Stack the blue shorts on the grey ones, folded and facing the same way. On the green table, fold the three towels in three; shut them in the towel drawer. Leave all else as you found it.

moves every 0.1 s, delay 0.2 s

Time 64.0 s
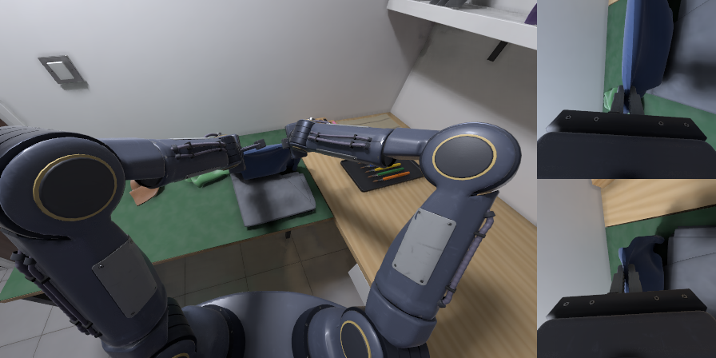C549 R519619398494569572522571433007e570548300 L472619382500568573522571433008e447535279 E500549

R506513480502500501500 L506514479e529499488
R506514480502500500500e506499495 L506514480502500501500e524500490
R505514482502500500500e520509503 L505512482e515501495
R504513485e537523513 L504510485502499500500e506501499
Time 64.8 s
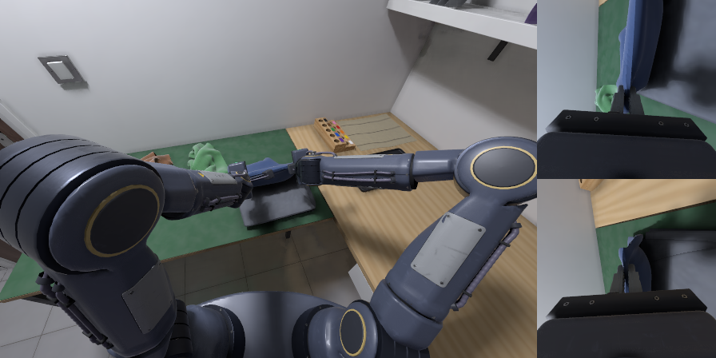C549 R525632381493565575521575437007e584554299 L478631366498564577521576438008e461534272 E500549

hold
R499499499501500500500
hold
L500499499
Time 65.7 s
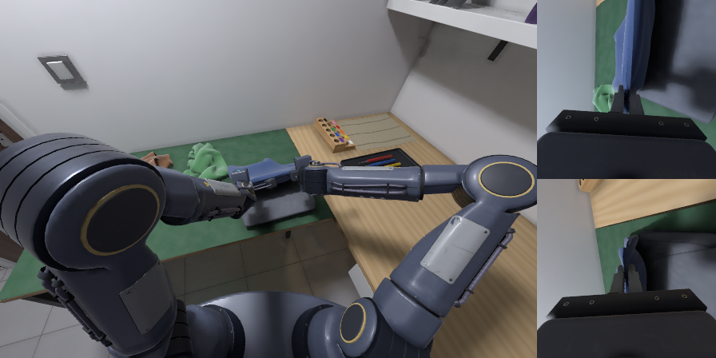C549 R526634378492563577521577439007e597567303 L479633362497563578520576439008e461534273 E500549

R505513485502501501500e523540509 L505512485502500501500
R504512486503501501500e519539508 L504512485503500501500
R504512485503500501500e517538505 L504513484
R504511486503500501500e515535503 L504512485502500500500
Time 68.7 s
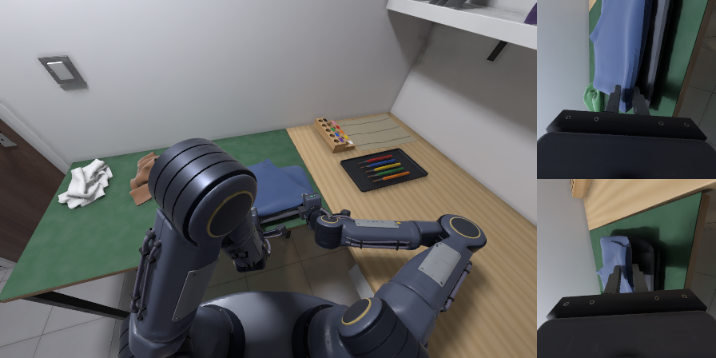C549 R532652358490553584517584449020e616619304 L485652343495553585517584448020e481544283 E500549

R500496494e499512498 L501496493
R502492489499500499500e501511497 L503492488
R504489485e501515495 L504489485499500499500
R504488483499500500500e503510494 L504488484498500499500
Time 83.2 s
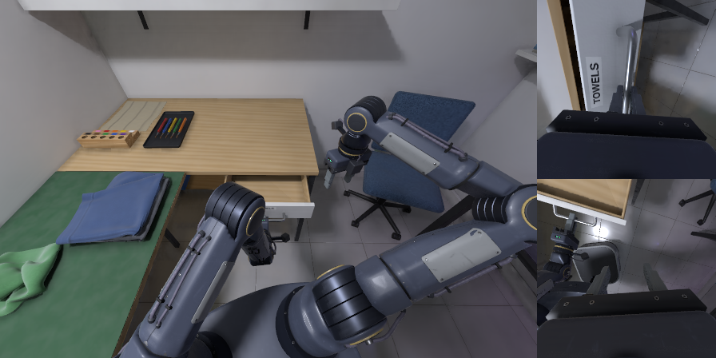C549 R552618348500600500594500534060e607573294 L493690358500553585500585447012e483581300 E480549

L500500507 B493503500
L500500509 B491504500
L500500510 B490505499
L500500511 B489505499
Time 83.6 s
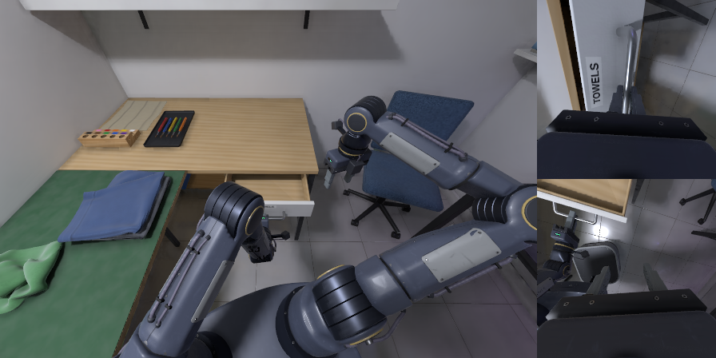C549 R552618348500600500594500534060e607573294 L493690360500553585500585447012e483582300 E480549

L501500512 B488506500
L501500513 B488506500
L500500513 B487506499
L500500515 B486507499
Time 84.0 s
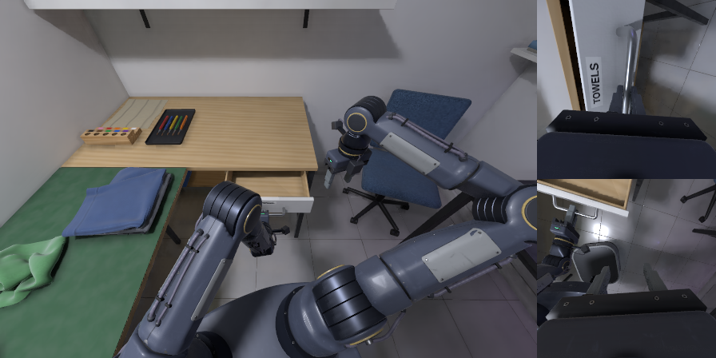C549 R552618348500600500594500534060e607573294 L493690366500553585500585447012e481582301 E480549

L501500515e501505502 B485507499
L501500515 B485507499
L501500514 B485507499
L501500515 B485507499
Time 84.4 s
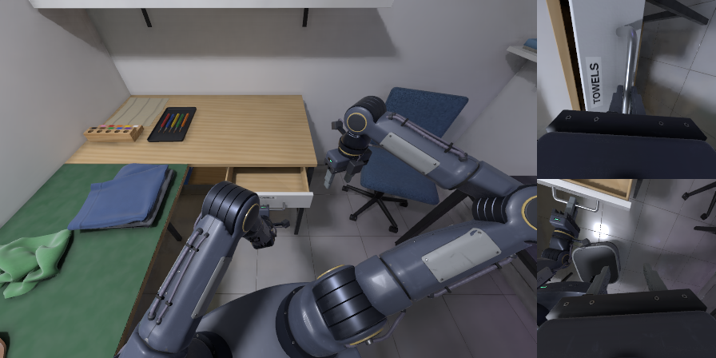C549 R552618348500600500594500534060e607573294 L494690372500553585500585447012e481584302 E480549

L501500514 B486507499
L502500514 B486507499
L502500513501500500500 B486507500
L502500513 B487506500
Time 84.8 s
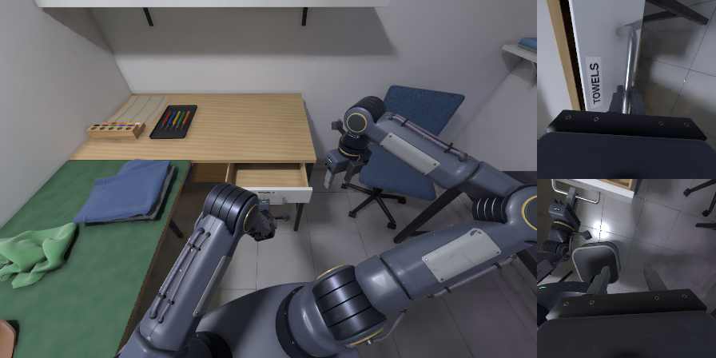C549 R552618348500600500594500534060e607574294 L494690379499553585500585447012e480586304 E480549

L501500511 B488505499
L501500510 B489505499
L502500508 B491505500
L502500507 B492504500
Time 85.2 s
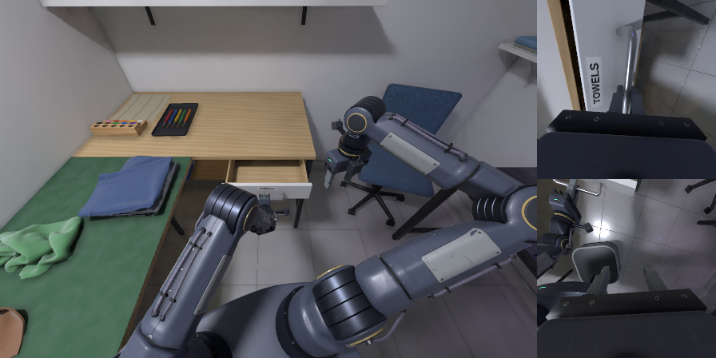C549 R552618348500600500594500534060e607574294 L494690386499553585501585447012e480588305 E480549

L501500506 B493503499
L501500504 B495502499
L501500502 B497502500
hold
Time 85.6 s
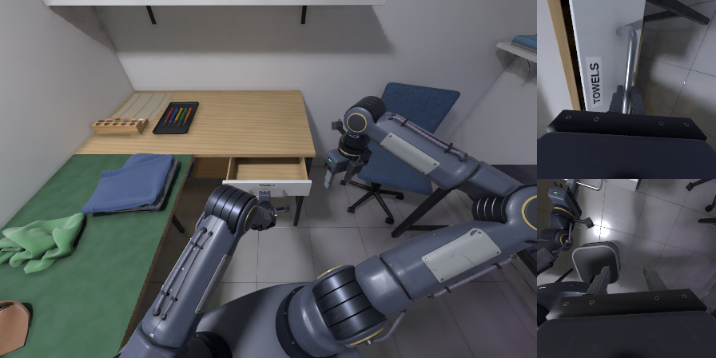C549 R552618348500600500594500534060e607574294 L494690389499552585501585448012e479590306 E480549

hold
hold
L500499493500500500500
L500499486
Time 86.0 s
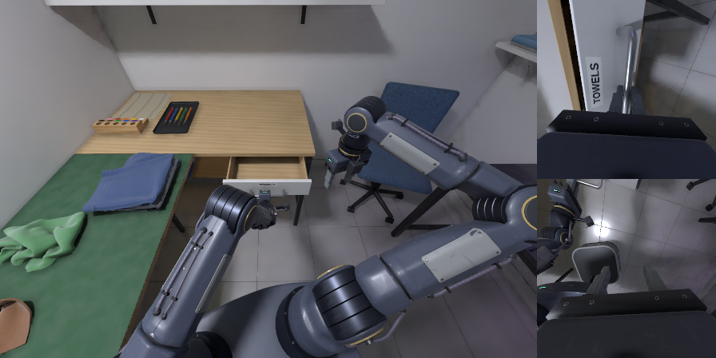C549 R552618348500600500594500534060e607574294 L494690390499552585501585448012e479590306 E480549

L500499482
L500499482
L500499483
L500499484
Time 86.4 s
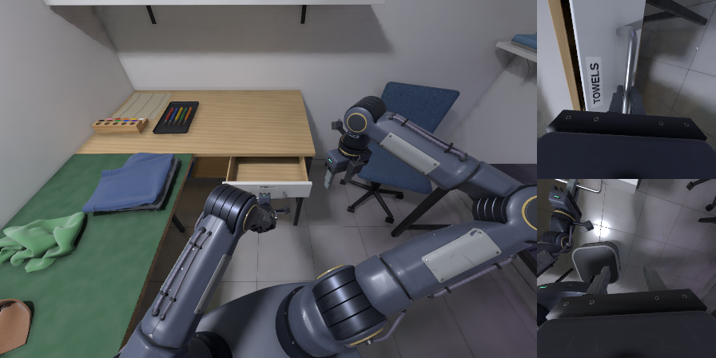C549 R552618347500600500594500534060e607573294 L494690386499552585501585448012e479589305 E480549

L500499484
L500499483
L499499482
L499499483
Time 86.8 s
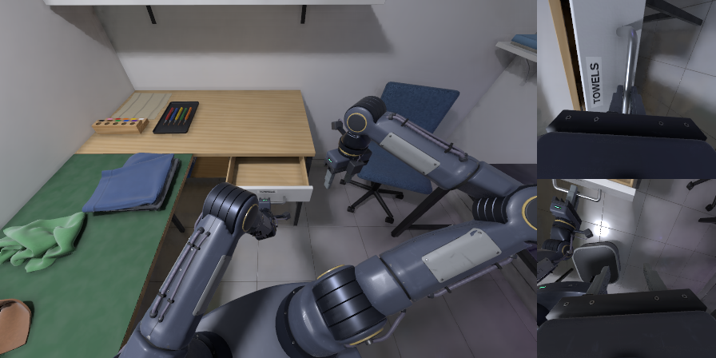C549 R552618347500600500594500534060e607573294 L495690379499552585501585448012e480586304 E480549

L499499484e506496495
L499499484
L499499489
hold
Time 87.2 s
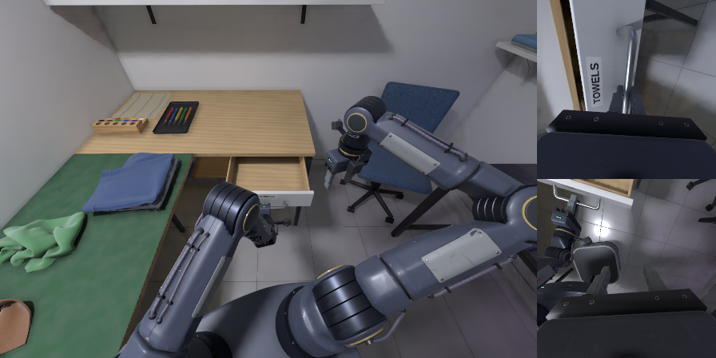C549 R552618347500600500594500534060e607573294 L495690372499552585501585448012e481585302 E480549

hold
L499499493
L499499488
L499499484
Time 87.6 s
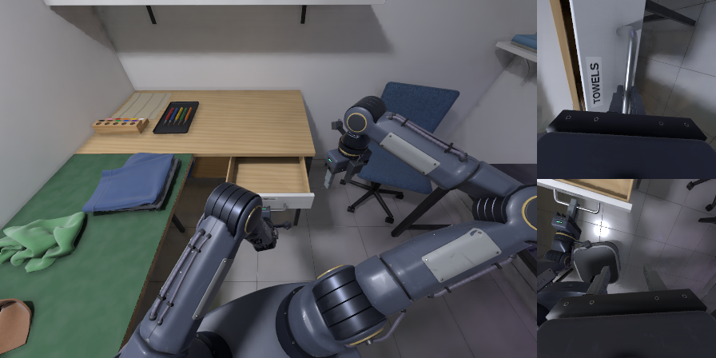C549 R552618347500600500594500534060e607573294 L495690370499552585501585448012e482584302 E480549

L499499485
L499499490
hold
hold
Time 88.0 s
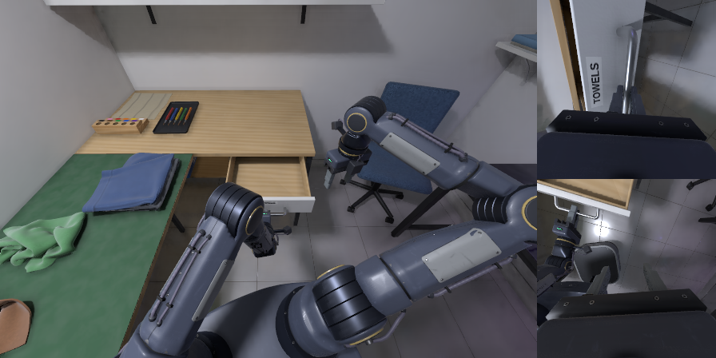C549 R552618347500600500594500534060e607573294 L495690364499552585501585448012e482583301 E480549

L499499492
L499499487
L499499484
L499499485
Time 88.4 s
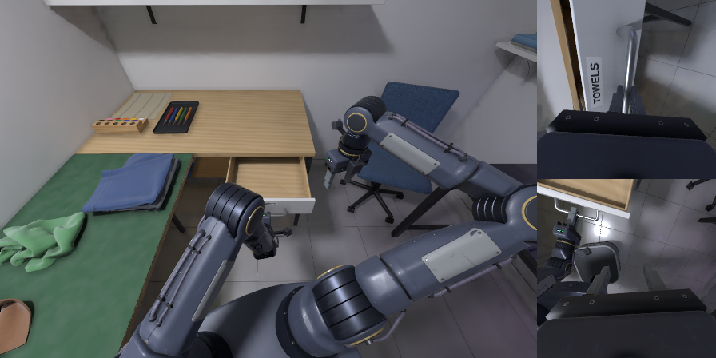C549 R552618347500600500594500534060e607573294 L495690363499552585501585448012e483583300 E480549

L499499490
hold
hold
L499499493
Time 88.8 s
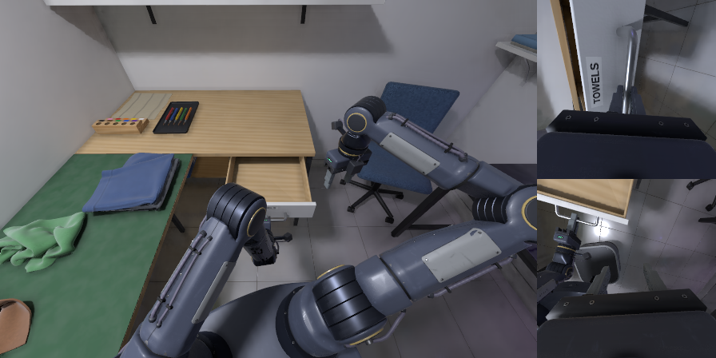C549 R552618347500600500594500534060e607573294 L495690358499552585501585448012e484582300 E480549

L499499488
L499499486
L499499487
L499499491
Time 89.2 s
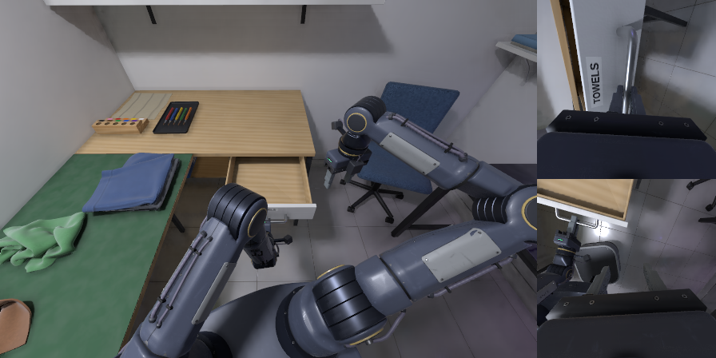C549 R552618347500600500594500534060e607573294 L495690355499552585501585448012e484582299 E480549

hold
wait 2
L499499498500500500514
hold
L499499498500500500515
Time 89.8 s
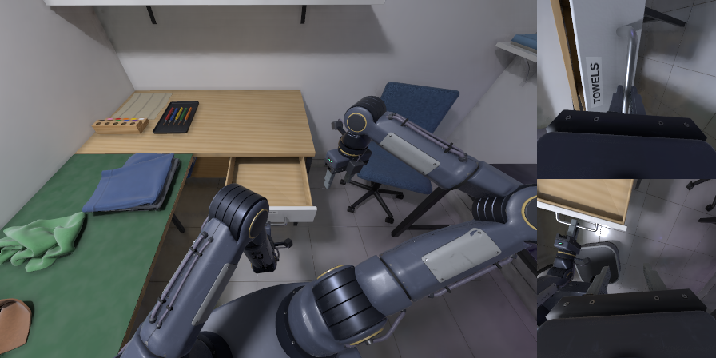C549 R552618348500600500594500534060e607573294 L495690353499552585501585448012e485582299 E480549

L500499499
hold
hold
L500499499500500500513
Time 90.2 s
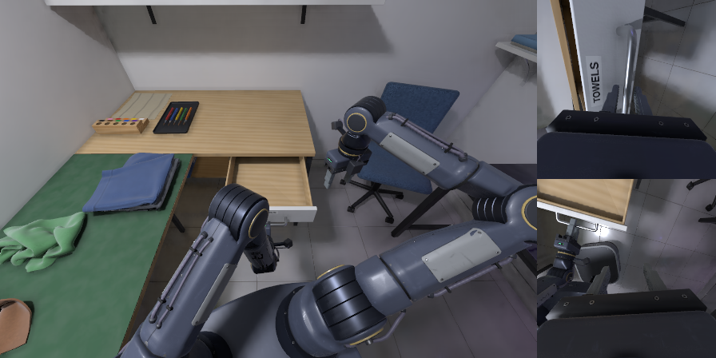C549 R552618348500600500594500534060e607573294 L495690353499552585501585448027e485581299 E480549

hold
hold
hold
L498496496e503497496
L496490489
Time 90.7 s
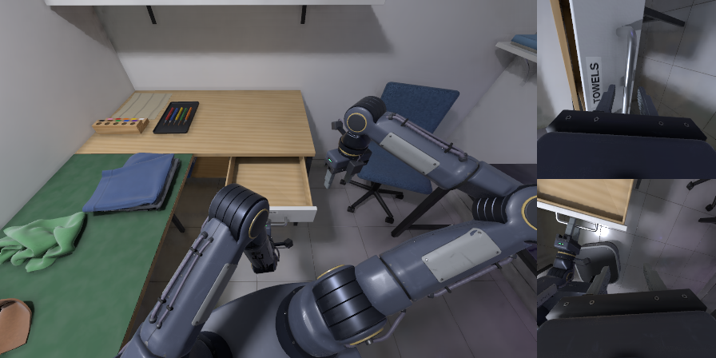C549 R552618348500600500594500534060e607573294 L495690353499552585501585448040e485581299 E480549

L494485483
L493484481
L489482485498498499504
L481476488494494496500
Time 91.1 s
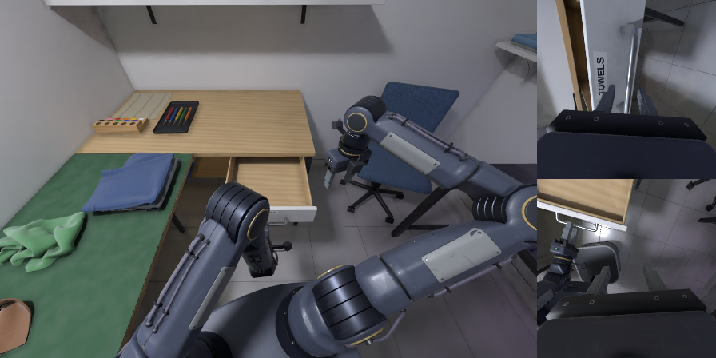C549 R552618348500600500594500534060e607573294 L493685348499553585501585448040e485577296 E480549

L475473490491491494507
L473472491489491493500
L473472491489491493503e465460479
L474472491490490494500
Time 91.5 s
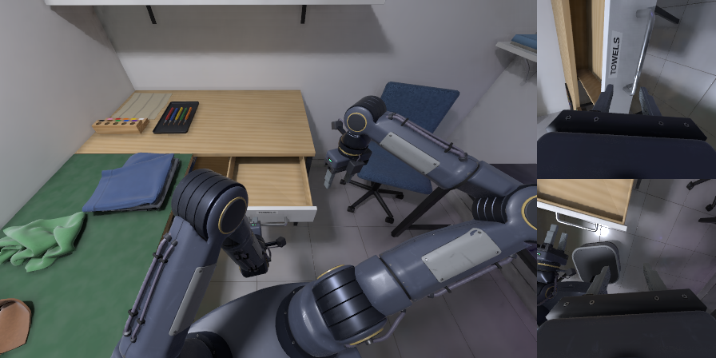C549 R552618348500600500594500534060e607573294 L485675343495561579511579440047e476565293 E480549

L475472490490490494504
L473472491490491494500
L473472490489491494503
L475473490490491494500
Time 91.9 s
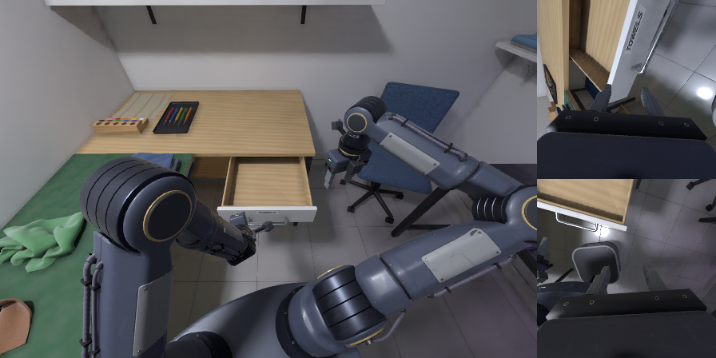C549 R552618348500600500594500534060e607574294 L474663339491573568527567431054e462549282 E480549

L478474491491491494503e476482469
L477473492491491494500e461486475
L476475490491491494500
L470480483491489495500
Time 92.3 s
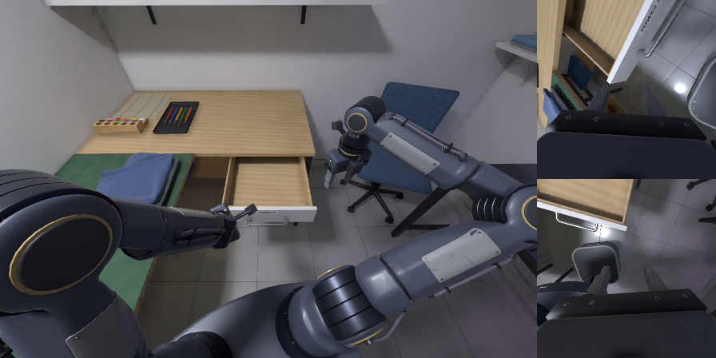C549 R552618348500600500594500534060e607574295 L463652335491583556543554427060e451538267 E480549

L465484476492487495500
L464486473493485495500
L464486473494485495500
L464486474494485495500
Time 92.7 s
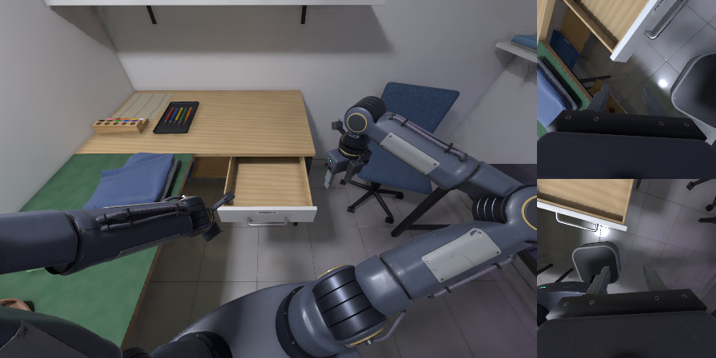C549 R552618348500600500594500534060e607574294 L450643328489589544559541431060e432535256 E480549

L463485473493485495500
L463485473493484495500
L463485473494484495500
L464485474494485495500
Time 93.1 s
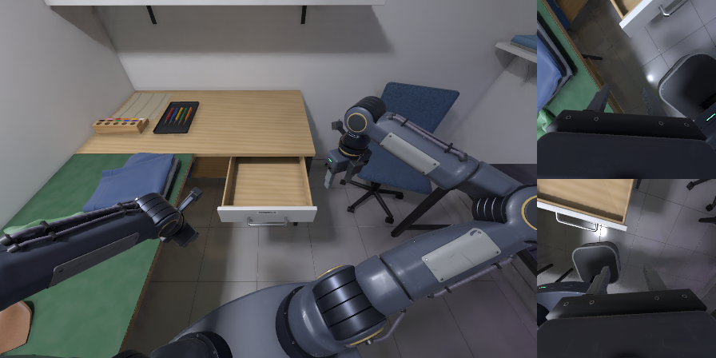C549 R552618348500600500594500534060e607574294 L435637317488594532576529443060e422534241 E480549

L463485474493485495500
L463485474493485495500
L464484474493484496500
L465485474493484496500
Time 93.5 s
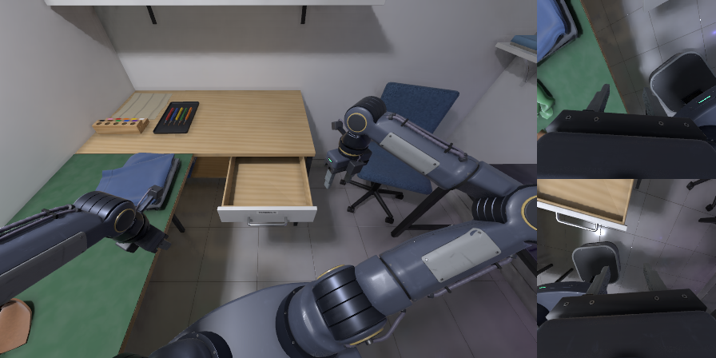C549 R552618348500600500594500534060e607574295 L420631306490597521590518459060e418535227 E480549

L464485474494485495500
L464485474494485495500
L465485474493485495500
L464484474493485495500
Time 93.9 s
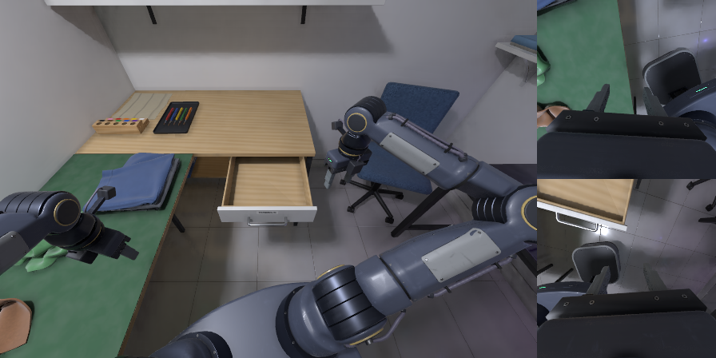C549 R552618348500600500594500534060e608574295 L405624295494599510598508480060e417536218 E480549

L469486477494486496500
L481491486
hold
L499500499
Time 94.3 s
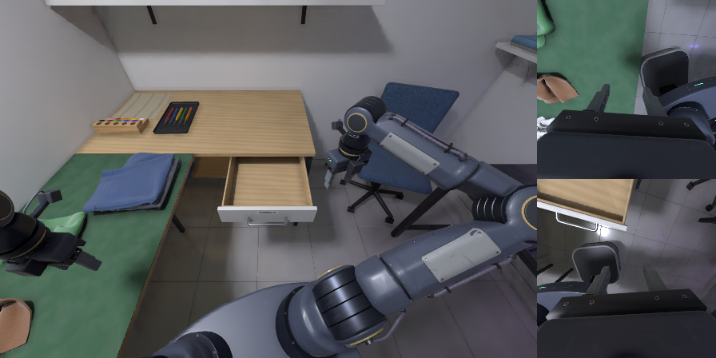C549 R552618348500600500594500534060e608574295 L391618285500600501600500500060e418537215 E480549

hold
L500500499500499500500
B500500505
L500500499500500500500 B501500512
L500500499 B503499520
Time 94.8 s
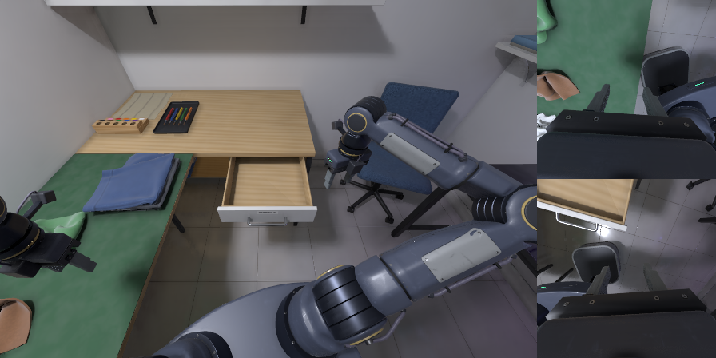C549 R552618348500600500594500534060e608574295 L390618285500600500600500501060e418537215 E480549

B504498529
B504498538
B505498544
B506498550
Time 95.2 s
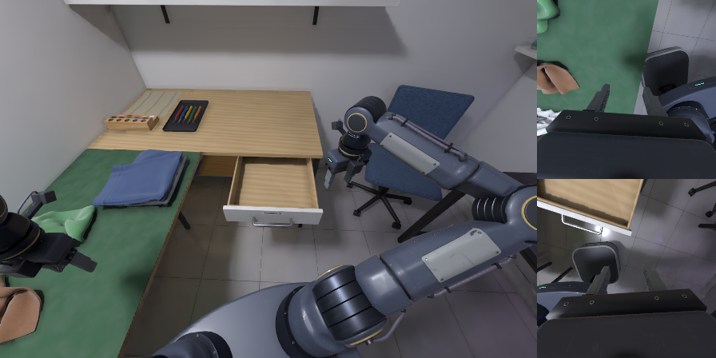C549 R552618348500600500594500534060e607574297 L390618285500600500600500501060e419537214 E480549

B507498558
B508498565
B508497569
B509497573
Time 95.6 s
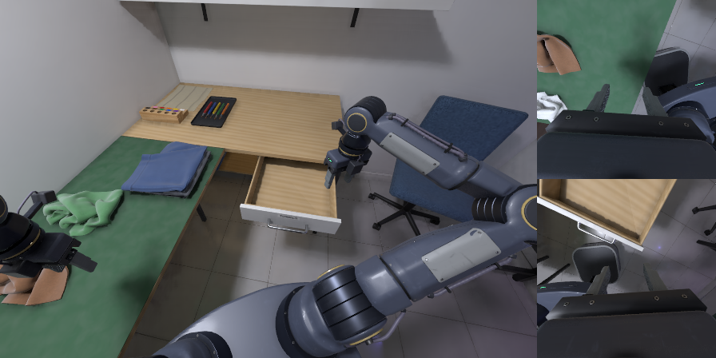C549 R552618348500600500594500534060e607574295 L390618285500600500600500501060e418537215 E480549

B509497576
B510497581
B510497583
B510497583
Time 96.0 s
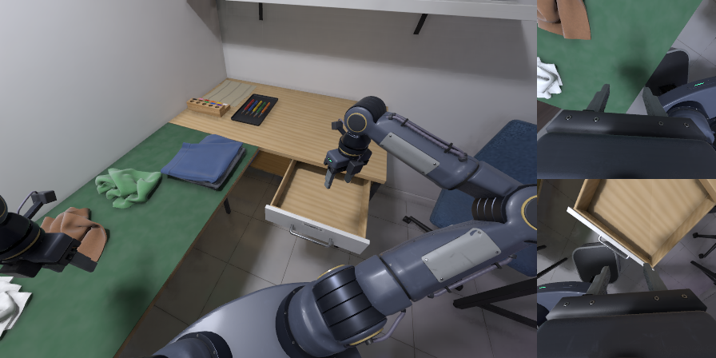C549 R552618348500600500594500534060e607574295 L390618285500600500600500501060e418537215 E480549

B510497583
B510497584
B509497581
B509497579
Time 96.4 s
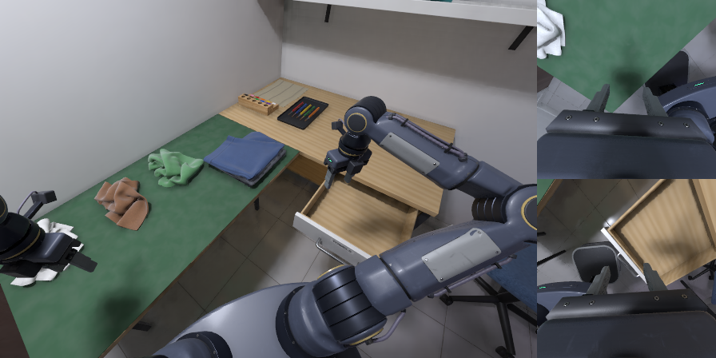C549 R552618348500600500594500534060e607574295 L390618285500600500600500501060e418537215 E480549

B509497575
B509497573
B508497568
B507498563
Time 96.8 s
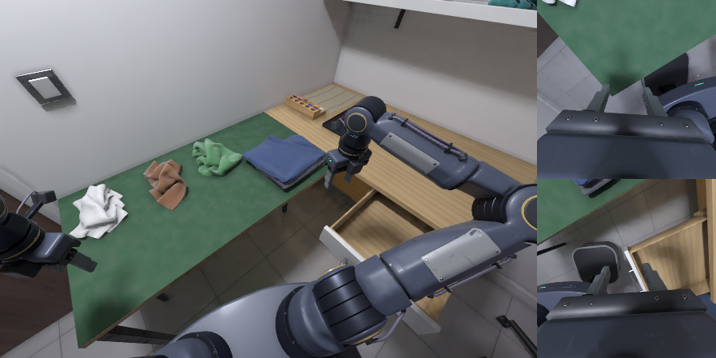C549 R552618348500600500594500534060e607574295 L390618285500600500600500501060e418537215 E480549

B507498557
B506498550
B505498542
B504499535
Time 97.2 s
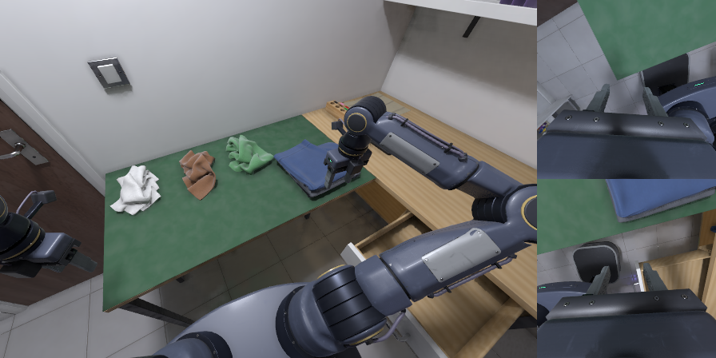C549 R552618348500600500594500534060e608574295 L390618285500600500600500501060e418537215 E480549

B503499528
B502499519
B501499511
B504500504
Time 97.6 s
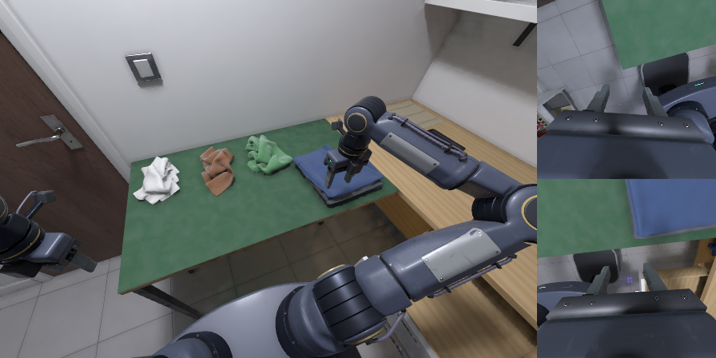C549 R552618348500600500594500534060e607574296 L390618285500600500600500501060e418537214 E480549

B516500500
B531500499
B542500499
B545500499
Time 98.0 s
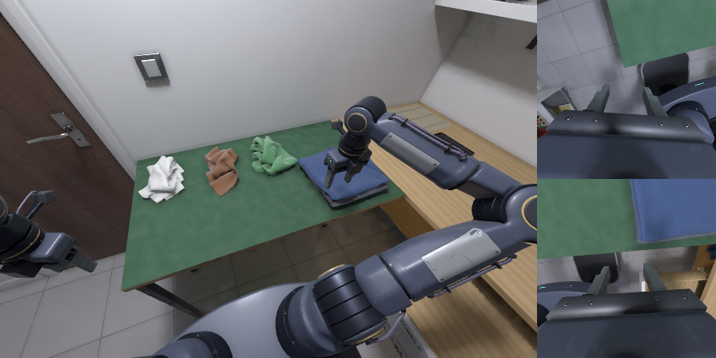C549 R552617348500600501594500534060e607574296 L390618285500600501600500501060e418537216 E480549

B540500499
B523500500
hold
hold
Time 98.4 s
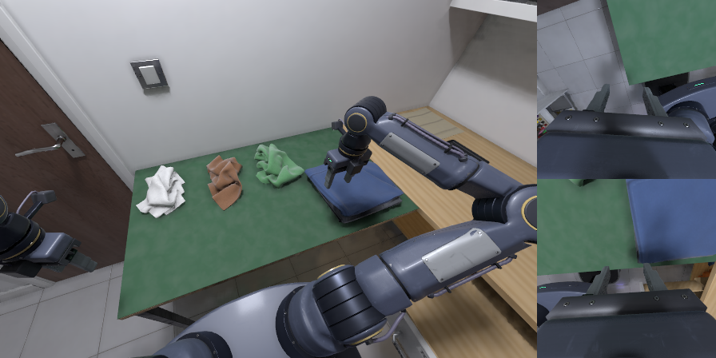C549 R552618347500600500594500534060e608574293 L391618284500600500600500501060e419537214 E480549

hold
hold
hold
hold
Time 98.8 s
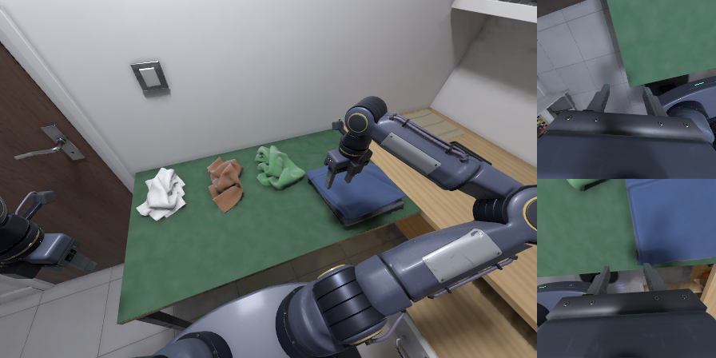C549 R552617348500600501594500534060e608574295 L391618284500600500600500501060e418537215 E480549

hold
E501500
E516500
E542500
